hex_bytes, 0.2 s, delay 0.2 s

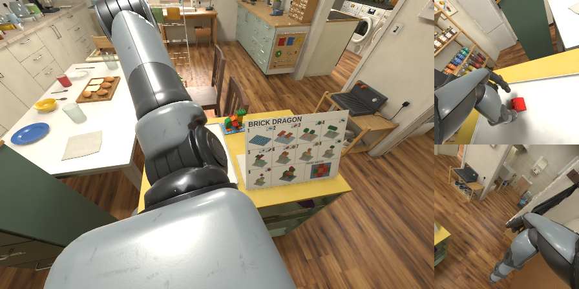R 547 193 75, 0 100 0, 95 0 33, 96, tips 17 -13 122, 29 106 123, 6 107 125, -18 107 121. L -181 596 419, -1 100 0, 71 1 70, 26, tips 17 -17 123, 26 -75 125, 6 -43 74, -13 -40 66. Base. Head 71 49. Camera 1513, 0 75 66, 100 0 0

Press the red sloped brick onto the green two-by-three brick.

800800800800800800000800800800800800800800800800800800800804800885800800800BAA800800800800800800800800800800800800800800800800800
